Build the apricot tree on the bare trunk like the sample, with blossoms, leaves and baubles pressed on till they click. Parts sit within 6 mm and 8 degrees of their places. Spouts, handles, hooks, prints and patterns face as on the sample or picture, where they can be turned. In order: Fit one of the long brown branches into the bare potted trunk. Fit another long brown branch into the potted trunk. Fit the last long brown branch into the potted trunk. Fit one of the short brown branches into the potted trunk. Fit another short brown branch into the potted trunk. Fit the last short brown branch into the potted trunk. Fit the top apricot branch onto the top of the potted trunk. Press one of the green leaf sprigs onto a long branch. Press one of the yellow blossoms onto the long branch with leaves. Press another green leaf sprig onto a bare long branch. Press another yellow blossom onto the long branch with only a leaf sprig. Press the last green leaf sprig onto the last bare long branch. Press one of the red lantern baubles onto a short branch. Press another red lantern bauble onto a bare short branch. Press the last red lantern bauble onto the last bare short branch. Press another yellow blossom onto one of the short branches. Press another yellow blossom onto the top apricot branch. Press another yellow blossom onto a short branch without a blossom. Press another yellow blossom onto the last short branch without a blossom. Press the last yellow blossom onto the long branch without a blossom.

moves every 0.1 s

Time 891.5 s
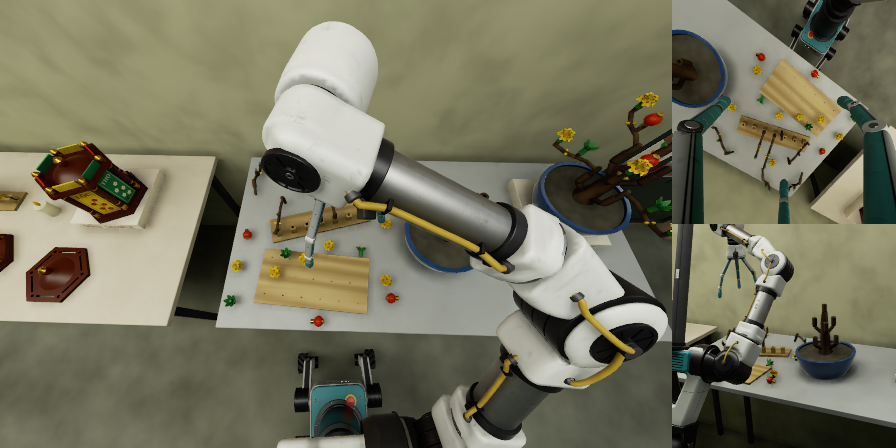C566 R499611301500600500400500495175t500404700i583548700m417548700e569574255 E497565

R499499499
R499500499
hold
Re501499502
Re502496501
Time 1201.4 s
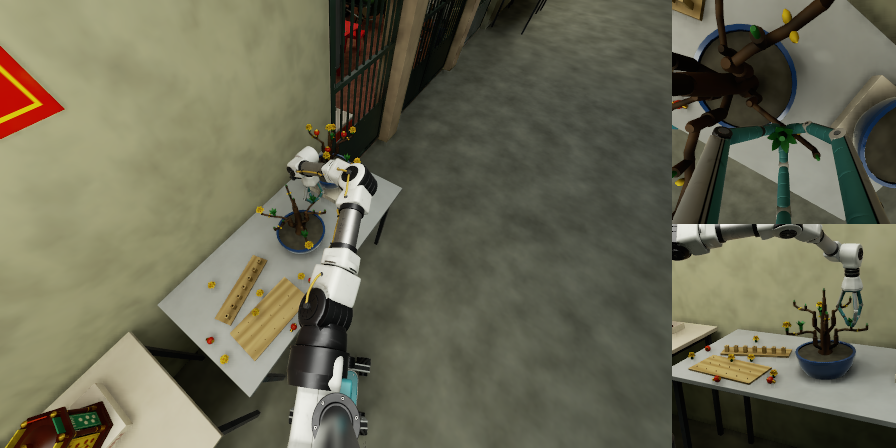C559 R470755444500600500551500586008t500487699i508504698m491504698e517642372 E417558

Rt500499500i501500500m499500500
Rt500499500i501501500m499501500
Rt500498500i502501500m498501500
Rt500498500i502501500m498501500
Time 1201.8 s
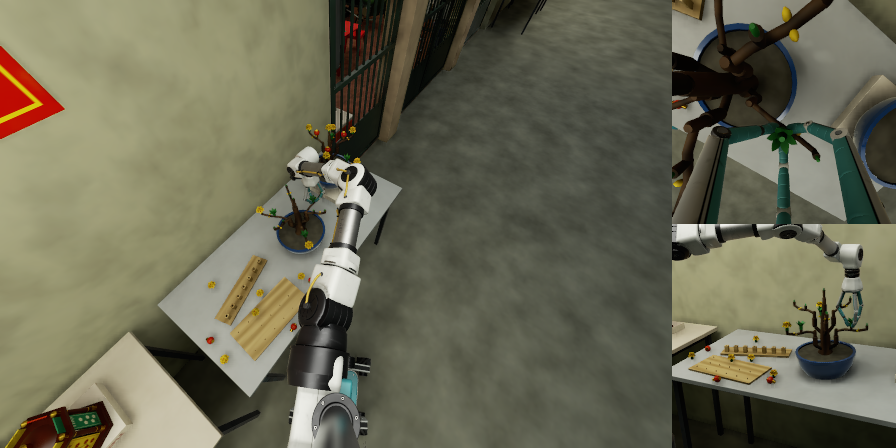C559 R470755444500600500551500586013t500485699i510505698m490506698e516643372 E417558

Rt500494500i507503500m494503500
Rt500489501i512507501m489507501
Rt500488501i513508501m487508501
hold
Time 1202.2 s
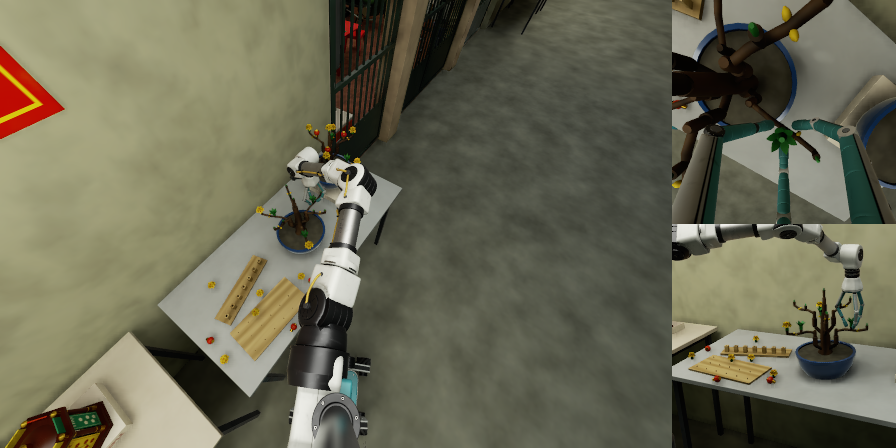C559 R470756444500600500551500586036t500474700i521511699m479512699e516643372 E417558

Ri505503500
hold
Ri501501500
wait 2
R501497498t500506500i496498500m505498500
R501496498t500512500i491495500m509495500
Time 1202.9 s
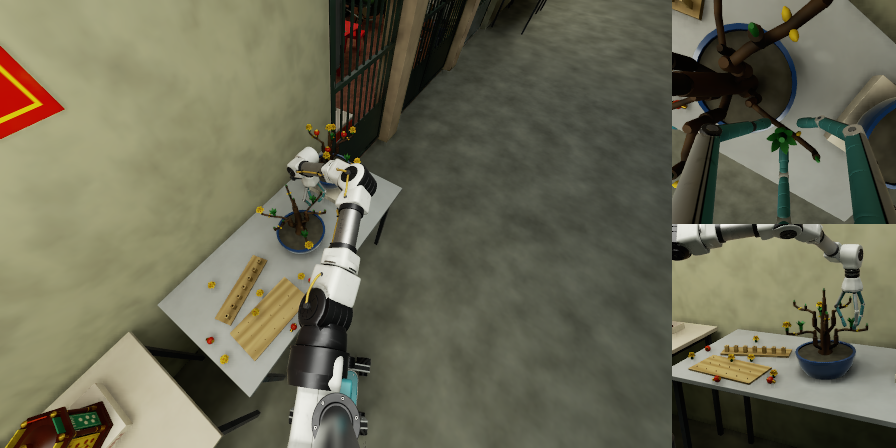C559 R470756444500600500551500586045t500471700i525515699m475514699e516643372 E417558

Rt500513500i490494500m510494500
Rt500513500i490494500m510494500
R500497499t500506500i491495500m509495500
Rt500501499i496498500m504498500
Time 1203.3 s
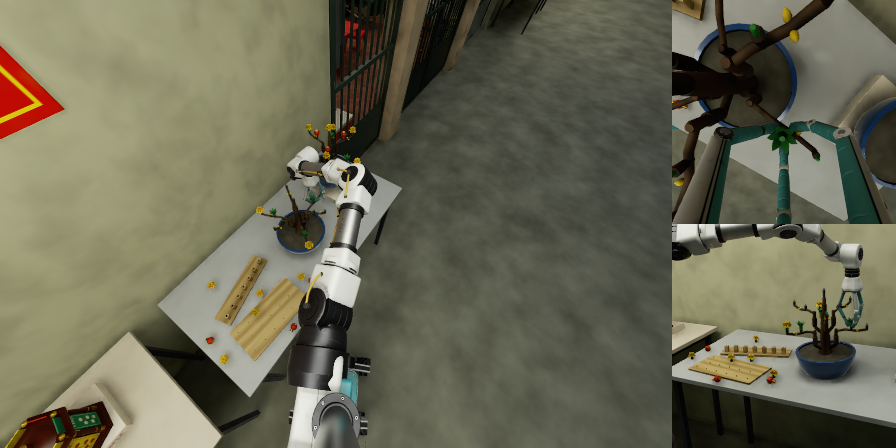C559 R470755444500600500551500586015t500486700i512507699m488507699e517642372 E417558

R501498499t500503499i499500500m501500500
Rt500508498i496498498m504497498
Rt500514496i489494495m511493495
Rt500517494i484491493m516491493
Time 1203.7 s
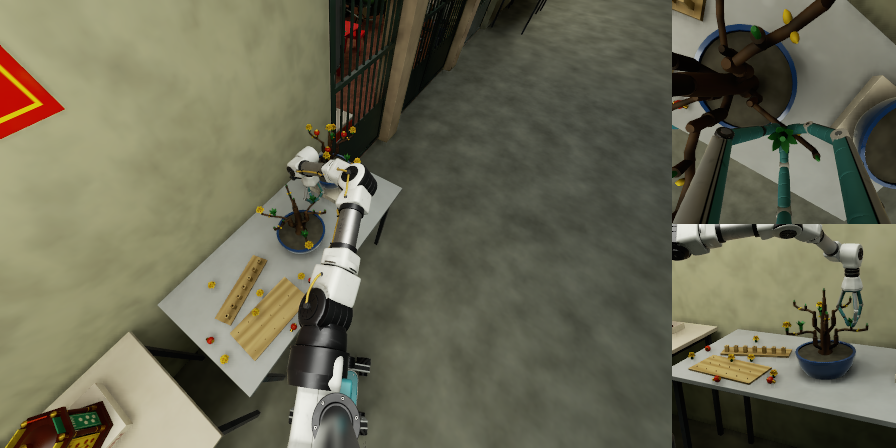C559 R470755444500600500551500586009t500488700i508506698m491506698e517642372 E417558

R501497499i487492494
R501495498m514491494
R500493498i489491495m514490494
R500493497
Rt500513496i491492496m511491495
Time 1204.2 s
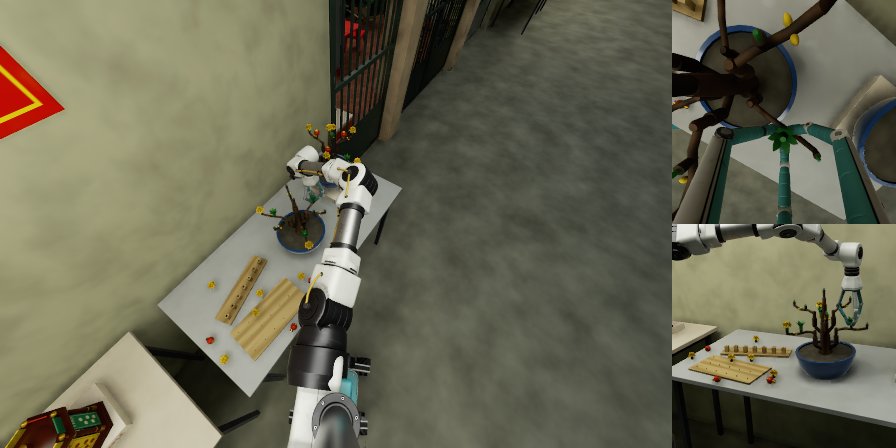C559 R470754444500600500551500586008t500488699i507506698m492506698e517642372 E417558

Rt500510496i494494497m508493496
Rt500510497
hold
Ri493493497m509492496
hold
R501500499t500514495i488491495m513489494
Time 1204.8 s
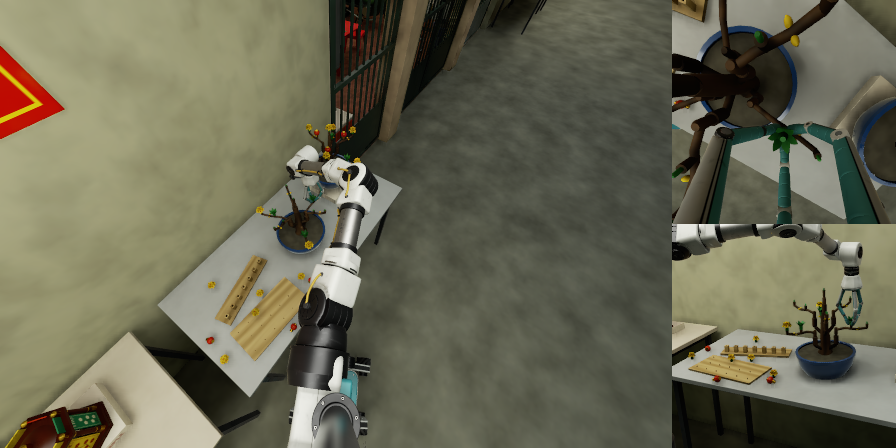C559 R470753444500600500551500586009t500488699i508506698m491506698e517642372 E417558

R502502500t500515494i487490494m514489493
R502504500
R502507500
R502507500t500518494i486489493m517488492
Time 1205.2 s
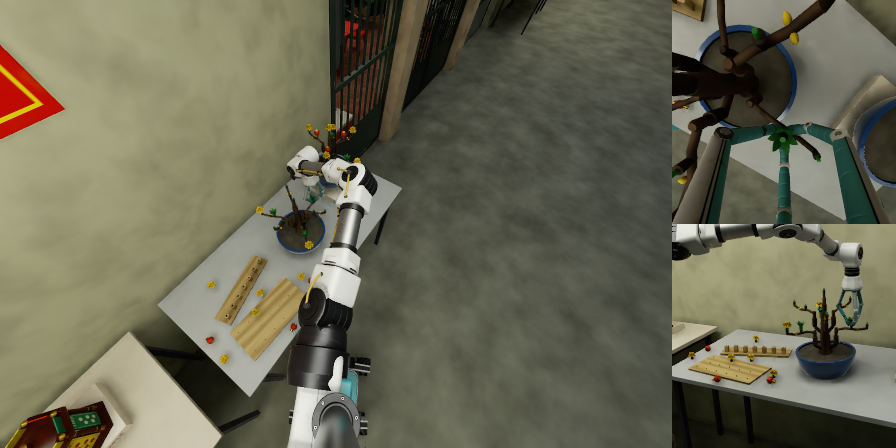C559 R470754445500600500551500586008t500488699i507505698m492506698e517642373 E417558

Rt500520493i483487492m519486491
R501503500t500522492i481486491m521485490
hold
hold
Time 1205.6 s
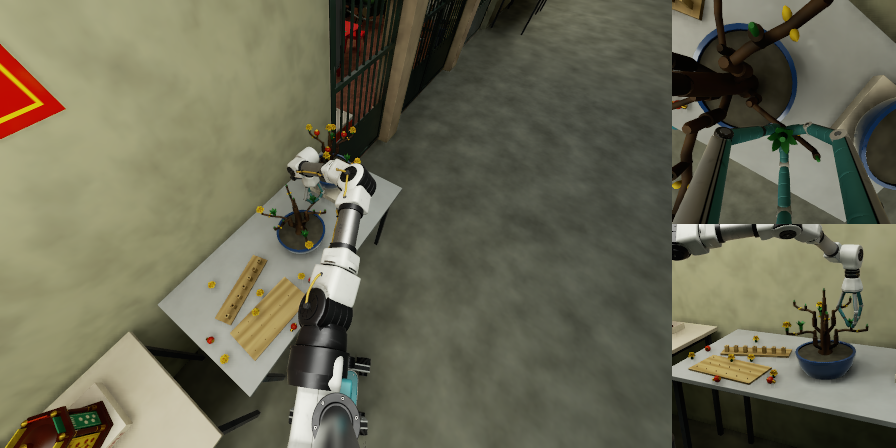C558 R470756445500600500551500586007t500488699i507505697m492505698e516643373 E417558

hold
R501498499
R501495499t500517494i486489494m516489493
Rt500506498i495496498m505496498
Rt500499500i501500500m499500500
